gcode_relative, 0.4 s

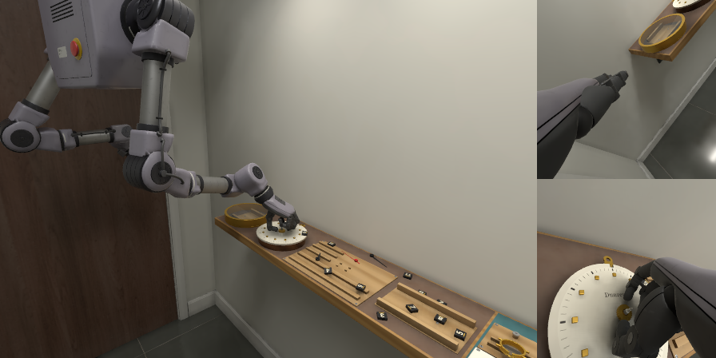R 331 -355 25, 1 0 -100, 61 -80 0, 16, tips 15 25 108, 23 67 110, 5 44 69, -12 42 61, -27 37 56. L 241 239 108, 0 0 -100, -82 57 0, 29, tips 56 -104 75, 30 -143 96, 5 -153 102, -20 -145 97, -44 -123 85. Base. Camera -418 -856 466, 77 58 -28, 60 -80 0

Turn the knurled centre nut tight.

T1 G91 G1 X-1.0 Y0.7 Z-2.8 A0.0 B0.0 C0.0 S7.6
T1 M100 (thumb) -0.1 2.8 0.0
T1 M100 (index) -0.6 -7.1 0.1
T1 M100 (middle) 0.0 -0.8 2.3
T1 M100 (ring) 0.1 -1.0 2.5
T1 M100 (little) -0.4 0.5 1.1
T2 G91 G1 X0.0 Y0.0 Z0.0 A0.0 B0.0 C0.0 S28.8
